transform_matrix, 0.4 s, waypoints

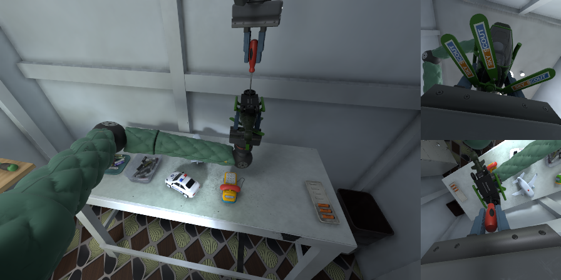R 671 -19 559, -1 -6 -100, 22 97 -6, 22. L 651 -29 395, 0 1 100, -1 100 -1, 57. Base. Head 9 39. Camera 149 14 684, 76 13 -64, 16 -99 0
right matrix: -0.976 0.219 -0.007 0.671 0.219 0.973 -0.065 -0.019 -0.007 -0.065 -0.998 0.559; gripper: 0.022
left matrix: 1.000 -0.009 0.005 0.651 0.009 1.000 0.005 -0.029 -0.005 -0.005 1.000 0.395; gripper: 0.057
base: 0.000 0.000 0.000
head: 0.165 0.681

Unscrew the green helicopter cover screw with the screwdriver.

right matrix: -0.742 -0.670 -0.013 0.671 -0.668 0.741 -0.066 -0.021 0.054 -0.041 -0.998 0.557; gripper: 0.000
left matrix: 1.000 -0.009 -0.001 0.651 0.009 1.000 0.005 -0.029 0.001 -0.005 1.000 0.399; gripper: 0.047
